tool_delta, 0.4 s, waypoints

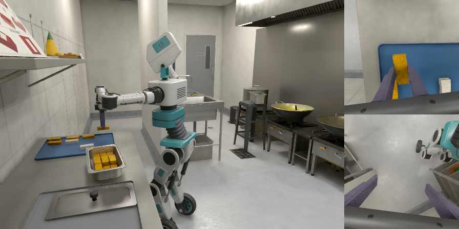R -14 132 2231, 0 100 0, -42 0 -91, 128. L -495 460 1579, -1 100 1, 41 1 -91, 33. Base. Camera 555, 0 23 97, 100 1 0

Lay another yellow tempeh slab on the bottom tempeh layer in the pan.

L493656495499501448497 B500500500
